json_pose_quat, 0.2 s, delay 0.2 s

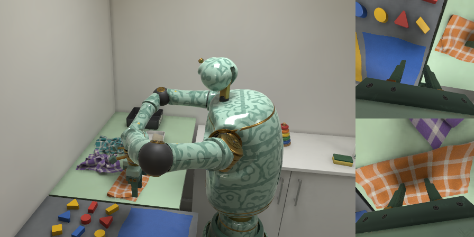R 495 10 18, 1 -1 -100, -6 -100 1, 50. L 409 231 124, 0 0 -100, 1 -100 0, 47. Base. Camera 128 1188 857, 13 -91 -40, -99 -15 3
{"right": {"position": [0.495, 0.010, 0.018], "rotation": [0.003, 1.000, -0.028, 0.004], "gripper": 0.050}, "left": {"position": [0.409, 0.231, 0.124], "rotation": [0.002, 1.000, 0.003, 0.002], "gripper": 0.047}, "base": [0.000, 0.000, 0.000]}

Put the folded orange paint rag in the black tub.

{"right": {"position": [0.495, 0.010, 0.010]}, "left": {"rotation": [0.001, 1.000, 0.004, 0.001]}}
